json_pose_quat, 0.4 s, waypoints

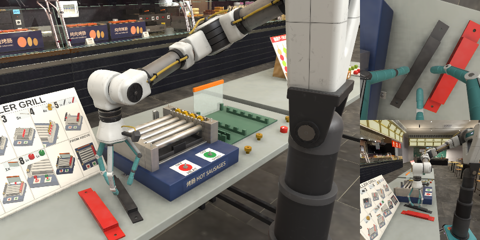R 472 143 825, 0 0 -100, 42 91 0, 50, tips 0 -32 199, 27 15 200, -27 16 200. Base. Camera -140 641 1326, 57 -73 -37, -80 -61 -2
{"arm": {"position": [0.472, 0.143, 0.825], "rotation": [0.001, -0.214, -0.977, 0.002], "gripper": 0.050, "thumb": [0.000, -0.032, 0.199], "index": [0.027, 0.015, 0.200], "middle": [-0.027, 0.016, 0.200]}, "base": [0.000, 0.000, 0.000]}

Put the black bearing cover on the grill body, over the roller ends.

{"arm": {"position": [0.472, 0.142, 0.793], "rotation": [0.000, -0.214, -0.977, 0.001], "middle": [-0.027, 0.015, 0.200]}}
